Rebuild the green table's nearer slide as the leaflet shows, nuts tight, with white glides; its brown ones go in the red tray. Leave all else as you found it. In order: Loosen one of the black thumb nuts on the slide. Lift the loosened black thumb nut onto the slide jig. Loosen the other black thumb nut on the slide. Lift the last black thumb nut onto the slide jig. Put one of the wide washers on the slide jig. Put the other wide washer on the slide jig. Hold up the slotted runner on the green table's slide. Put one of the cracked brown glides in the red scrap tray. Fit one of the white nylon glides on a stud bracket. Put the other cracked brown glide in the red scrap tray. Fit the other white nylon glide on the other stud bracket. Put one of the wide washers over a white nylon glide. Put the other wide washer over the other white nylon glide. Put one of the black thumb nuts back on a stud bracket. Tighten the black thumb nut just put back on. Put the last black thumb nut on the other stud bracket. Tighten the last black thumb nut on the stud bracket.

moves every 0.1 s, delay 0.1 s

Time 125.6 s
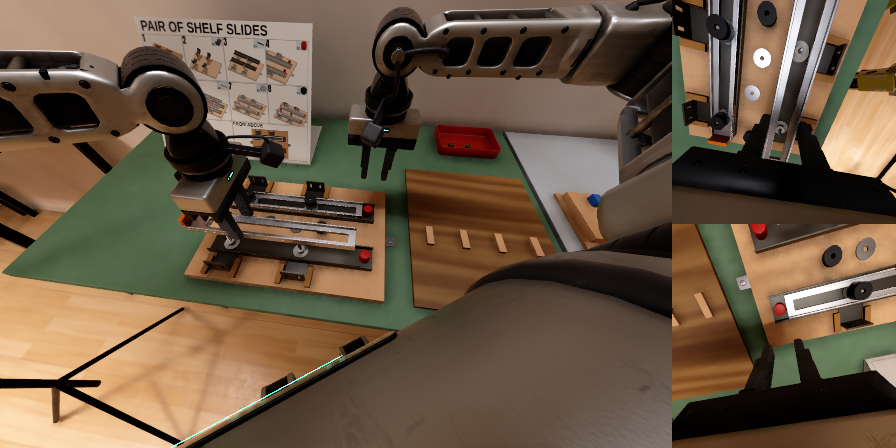C554 R522581338500600500401500514029e592522321 L462582308500600500487500401038e402514267 E475554

L503511500
L500505500
hold
hold
L500499500
hold
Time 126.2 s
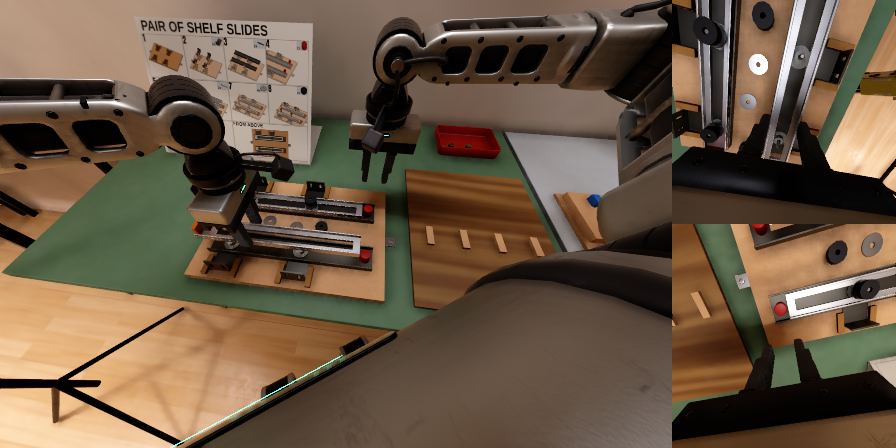C554 R522582338500600500401500514029e592522321 L463586308500600500487500401038e404517269 E475554

L500501500
L499505499
L499511498500501500500
L499517498
L500517500
L500513500
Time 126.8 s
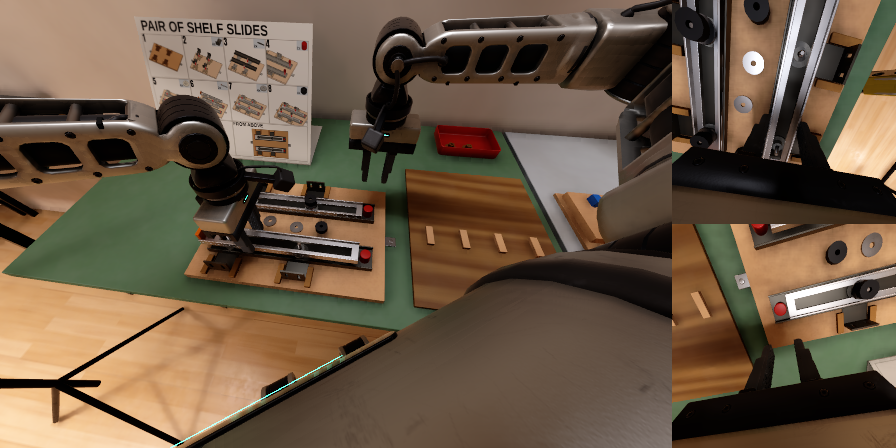C554 R522582338500600500401500514029e592522321 L463592307500600500486500401038e404520269 E475554

L500507500
hold
hold
L500501500500500500514
hold
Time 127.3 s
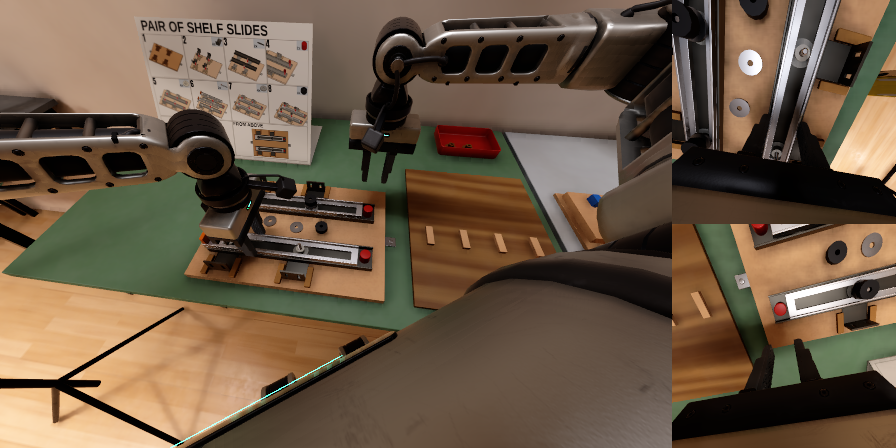C554 R522582338500600500401500514029e592522321 L463595307500600500486500401041e404522270 E475554

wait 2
L500499500
L500496500
L500492500
L500487500
R500499500500500500510 L499484500
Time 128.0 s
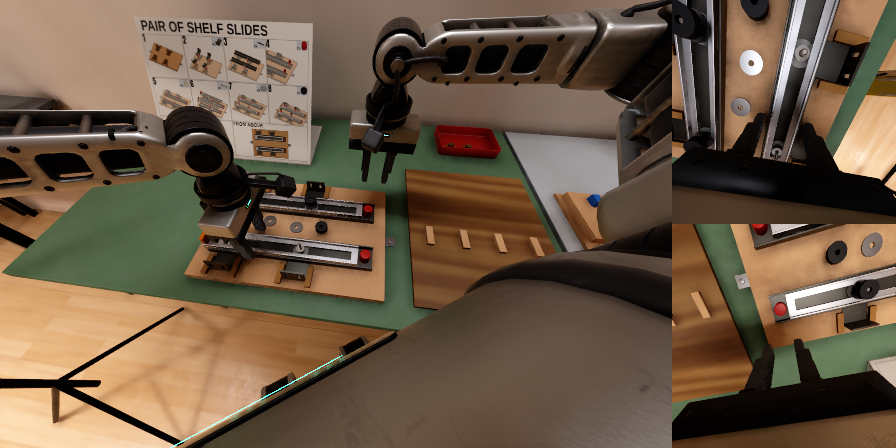C554 R522582338500600500401500514029e592522321 L463593307500600500486500401052e404521270 E475554

R495494498 L495479499e495487494
R489489495 L488476497e490485489
R478492489 L474477493e481487480
R468498485 L461482489e474490471
R461503482 L454488488
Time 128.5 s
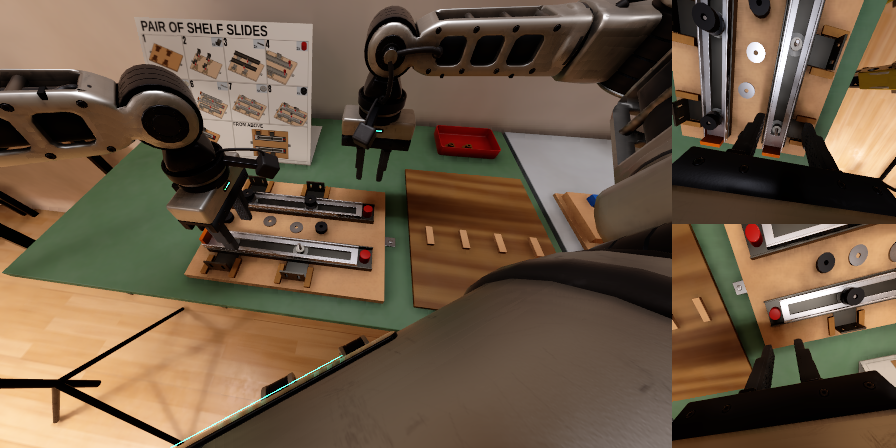C554 R515579335500600500401500514037e585521325 L455582305500600500486500401052e396514261 E475554

R460506481e462495515 L452492488
R459508480 L451495488
R459509480 L451496487
R459512481 L451496487
R462514482 L452495488e484502464
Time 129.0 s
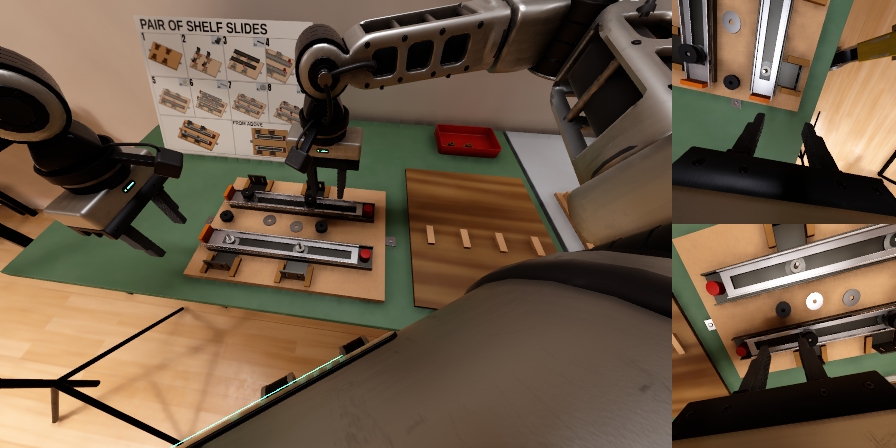C555 R494583324500600500401500513039e565520329 L430578297500600500486500401052e383515243 E475554

R469515485 L452495488e487501465
R478516489 L452496488e489502465
R488514494 L452497487e492504468
R495510498 L452496487e494504471
L452499488
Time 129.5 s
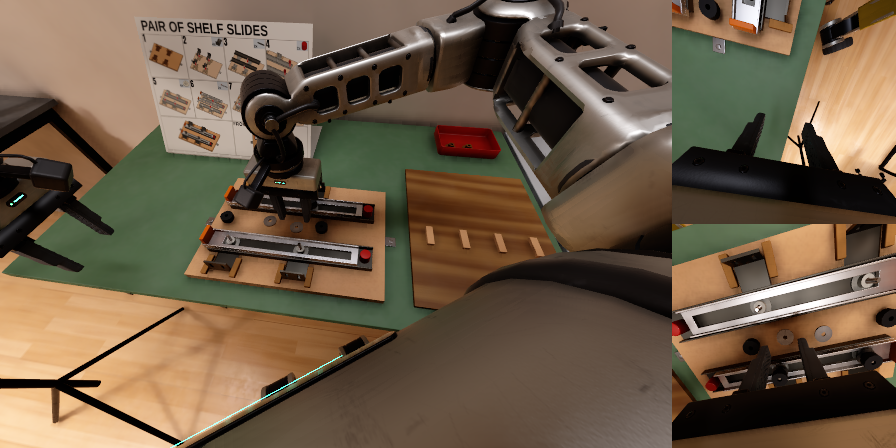C554 R481591319500600500401500514039e551523333 L404576292500600500486500401052e378517223 E475554

R500501500 L453504488
L463511490
L475516494
L488515497
L495511499
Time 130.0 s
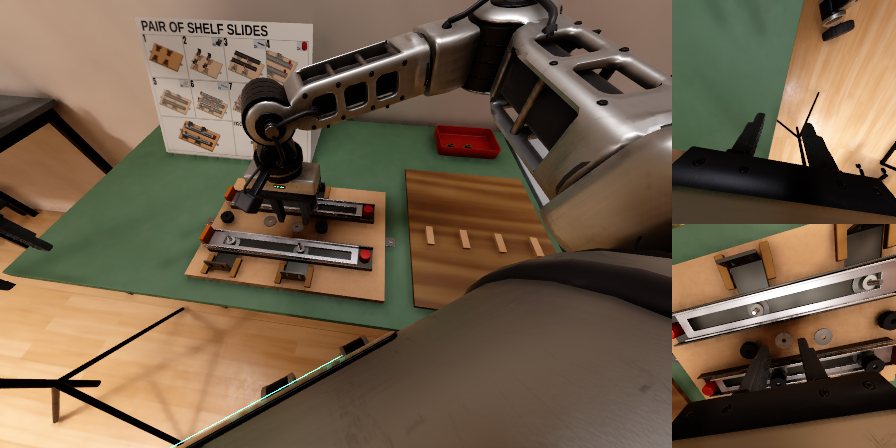C554 R481592319500600500401500514039e551524333 L385579287500600500486500401052e376521215 E475554

hold
L500502500
hold
hold
R500508500
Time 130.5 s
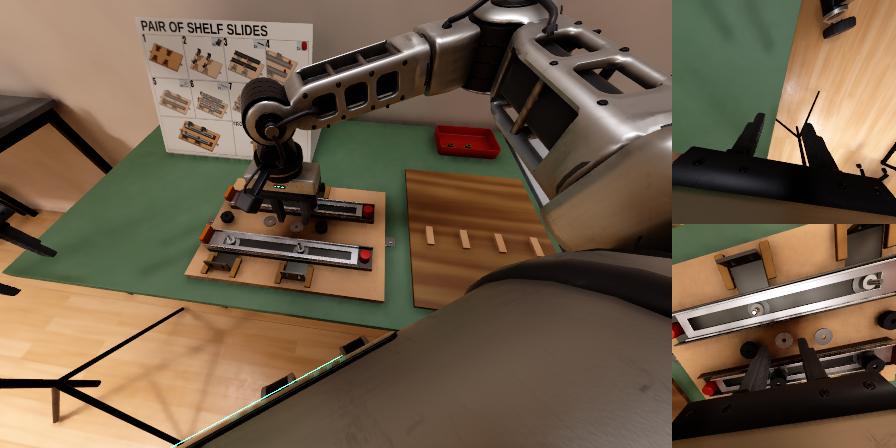C554 R481592319500600500401500514039e551524333 L384582286500600500486500401052e376522215 E475554

R500515500
R500517500
R500514501
R500509500
hold
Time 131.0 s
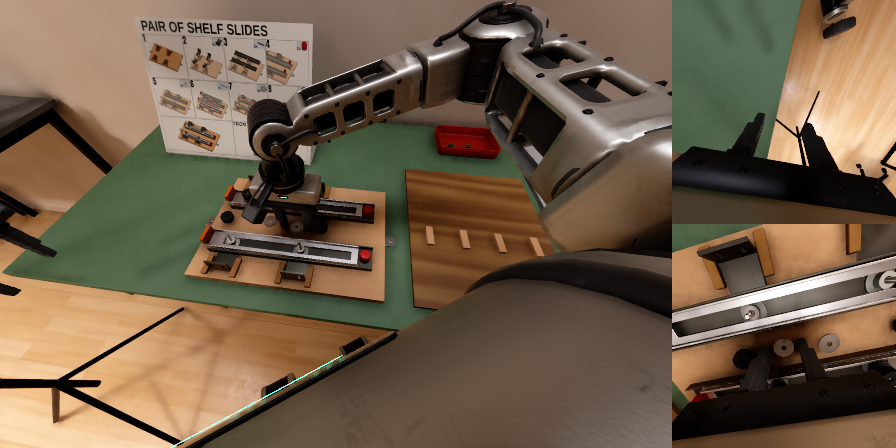C554 R481598319500600500401500514039e550527333 L384582286500600500486500401052e376522215 E475554

hold
R500500500501499500483
hold
R500500500500500500500
hold
hold
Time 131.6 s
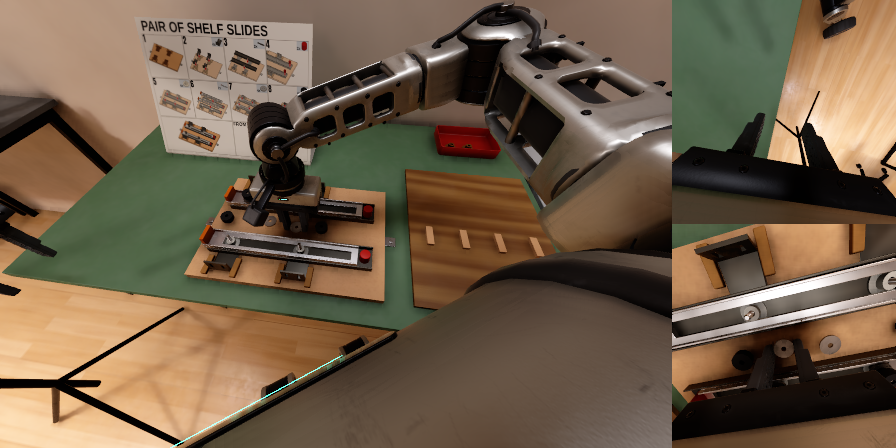C554 R481599319500600501401500513027e550527333 L384582287500600500486500401052e376522215 E475554

hold
R500497500
R500493500
R499488500
R500484499
R501479497
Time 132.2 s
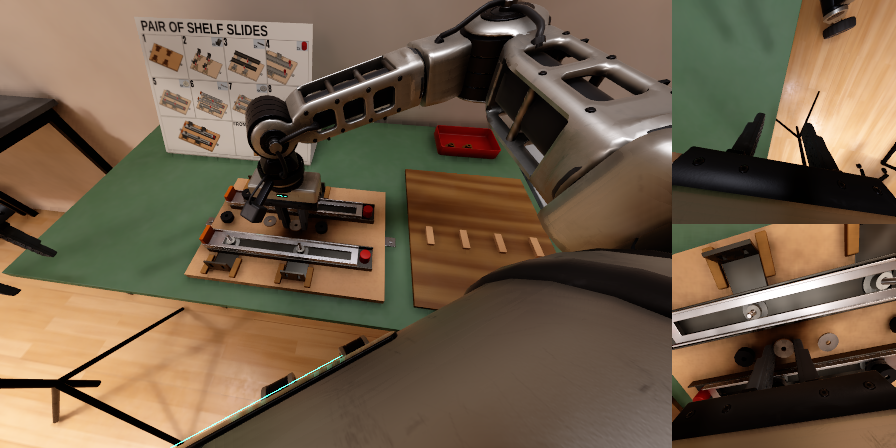C554 R481596319500600500401500513027e550526333 L384582287500600500486500401052e376522215 E475554

R503475494
R506477484
R509482476
R509492477
R507502484
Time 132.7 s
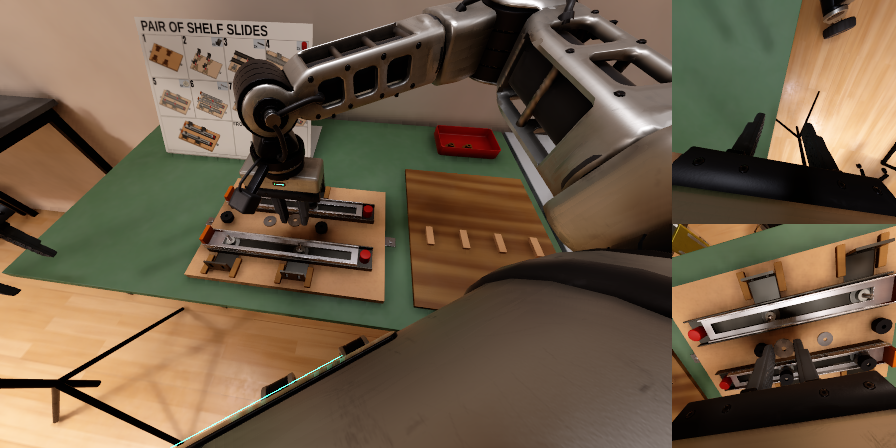C554 R483585312500600501401500513027e552520333 L384582287500600500486500401052e376522215 E475554

R504507492
R501506497
hold
hold
hold
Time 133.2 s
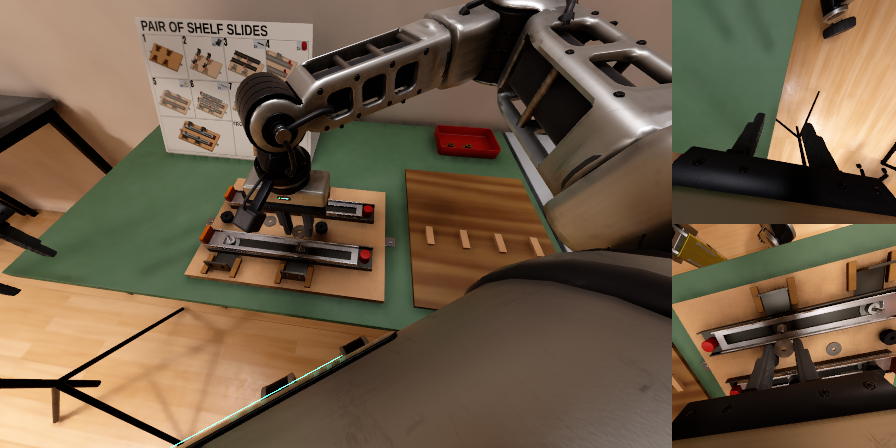C554 R485586308500600500401500513027e552521333 L384582287500600500486500401052e376522215 E475554

R499503494
R498506489
R499508490
R499508495
R500507498
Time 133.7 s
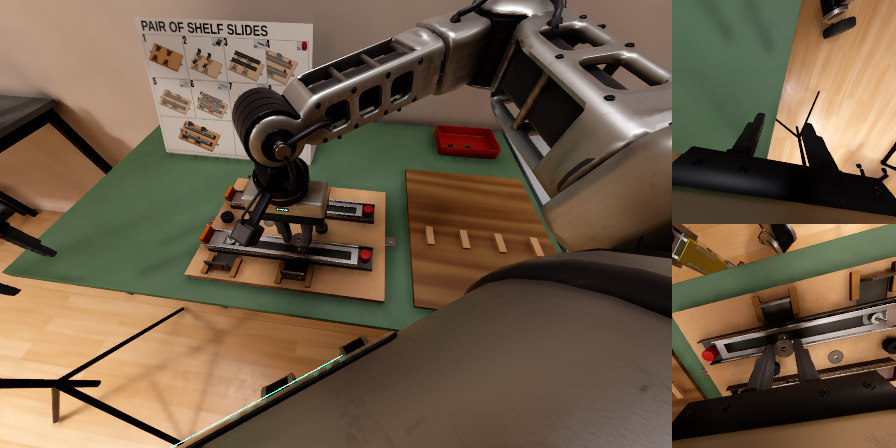C554 R485589305500600501401500513027e550522333 L384582287500600500486500401052e376522215 E475554

R500506500
R500509500
R500513500
R500512500
R500507500
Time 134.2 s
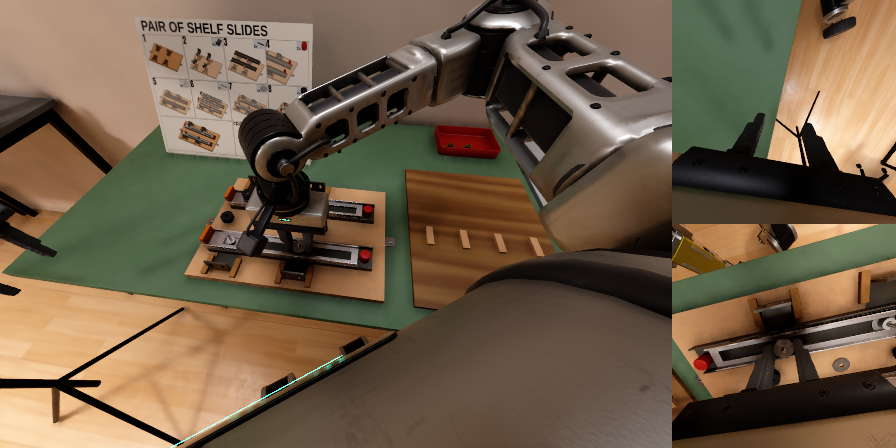C554 R485594304500600500401500513027e549526333 L384582287500600500486500401052e376522215 E475554

R500503500
hold
hold
R500501500500500500512
hold
hold
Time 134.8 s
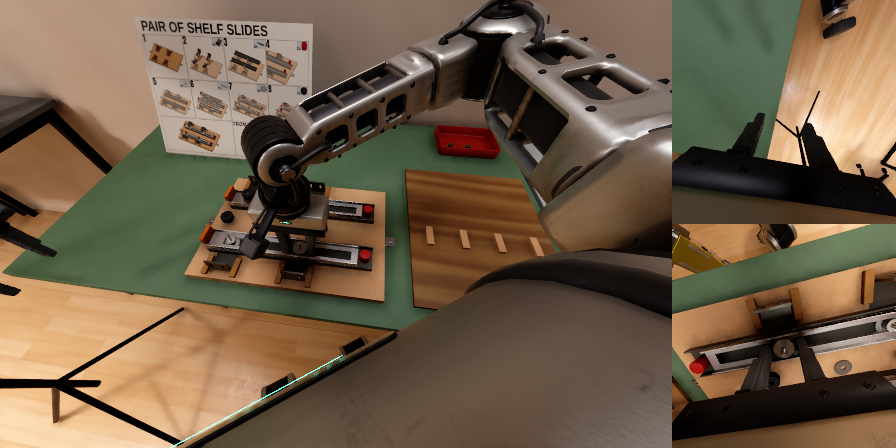C554 R485595304500600501401500513039e549526333 L384582287500600500486500401052e376522215 E475554

hold
R500498500
R500494500
R500490500e502491500
R500486500 Le500499499
R497484503
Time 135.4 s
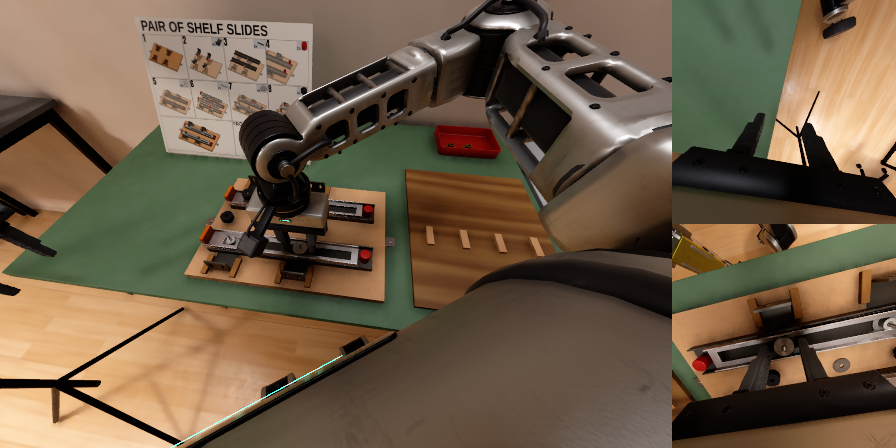C554 R485592304500600501401500513039e550523333 L384582287500600500486500401052e376522215 E475554

R492484508
R484488516
R476493524
R472498528 L500500500
R471502529
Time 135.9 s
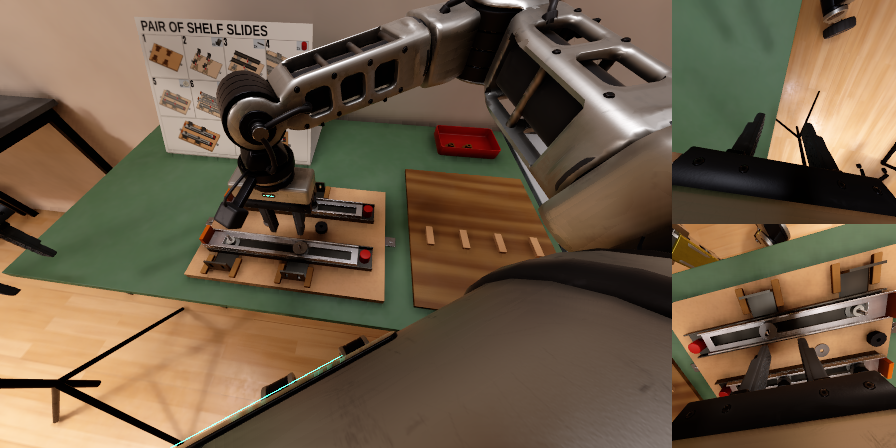C554 R478586311500600500401500513039e546521332 L384582287500600500486500401052e376521215 E475554

R474506525
R480511519
R488513513
R495511507
R498507502
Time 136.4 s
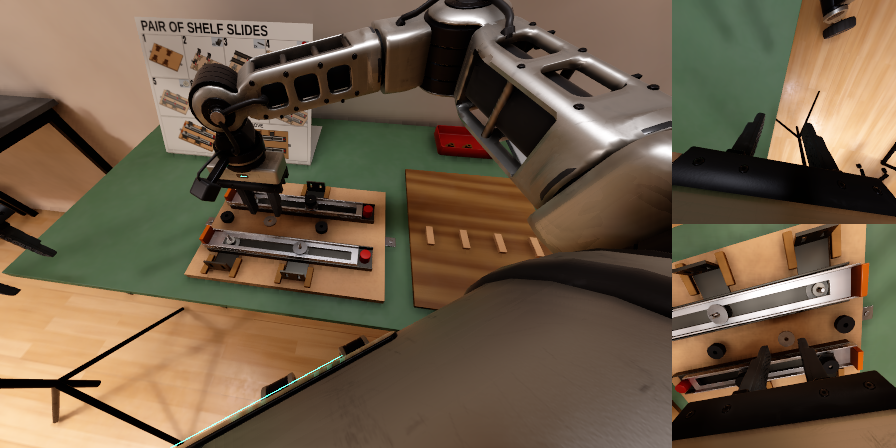C554 R467590323500600500401500513039e537525331 L384582287500600500486500401052e376521215 E475554

hold
hold
hold
R501507500
R501515500
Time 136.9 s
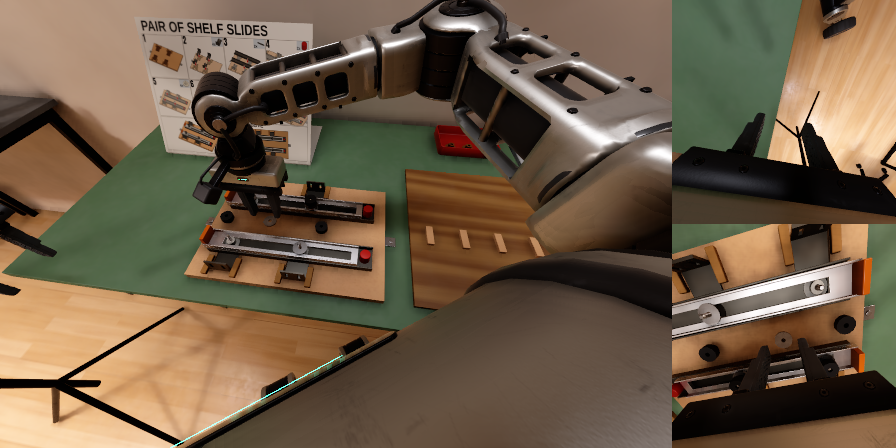C554 R466592323500600501401500513039e537525331 L384582287500600500486500401052e376521215 E475554

R500518500
R500515500
R500508499
hold
R500500500
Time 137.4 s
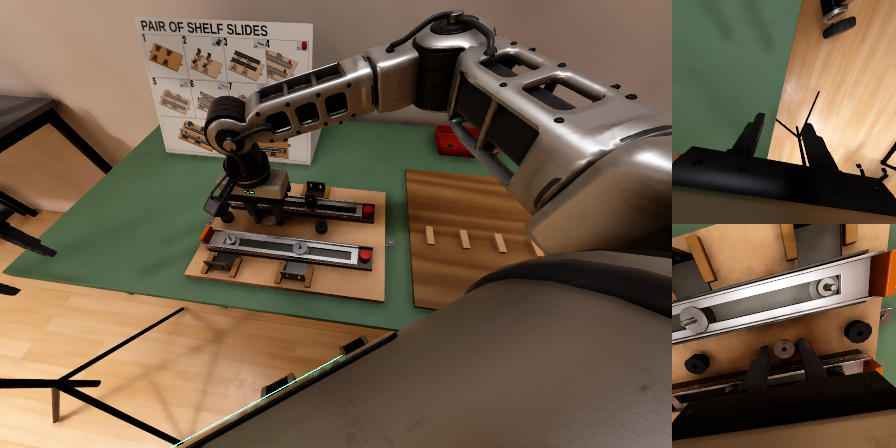C554 R466599323500600500401500513039e536529331 L384582287500600500486500401052e376521215 E475554

R500500500500500500483
hold
hold
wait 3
R500496500
R500492500
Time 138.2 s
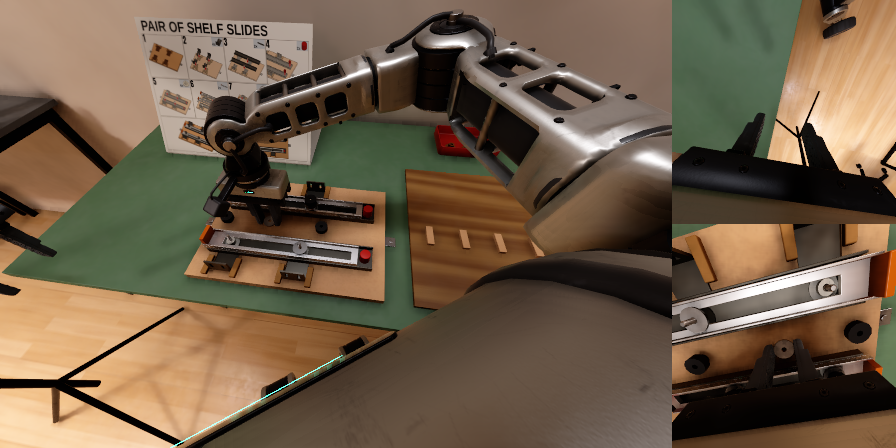C554 R466599323500600500401500513027e536529331 L384582287500600500486500401052e376521215 E475554

R500488501
R500485500
R498481498
R493478495
R484478489
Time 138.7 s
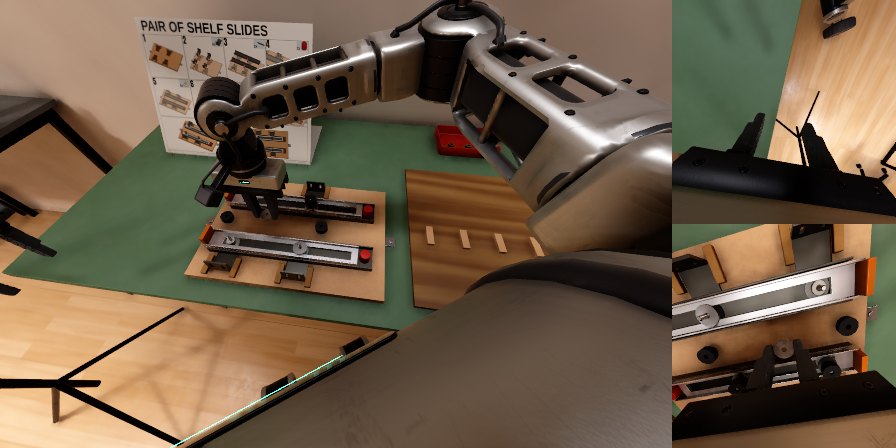C554 R466592323500600501401500513027e537525331 L384582287500600500486500401052e376521215 E475554

R475480484
R472487482
R473494483
R480501486
R487506491
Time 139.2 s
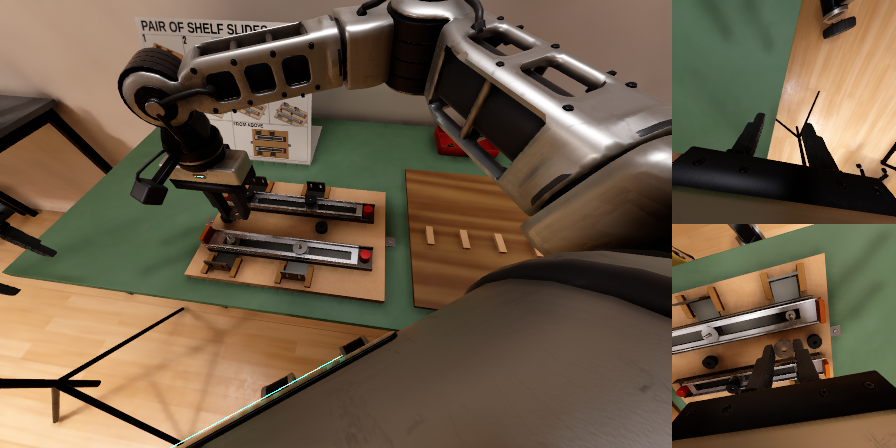C554 R453583314500600500401500513027e523522327 L384582287500600500486500401052e376521215 E475554

R494508496
R498506499
hold
hold
hold
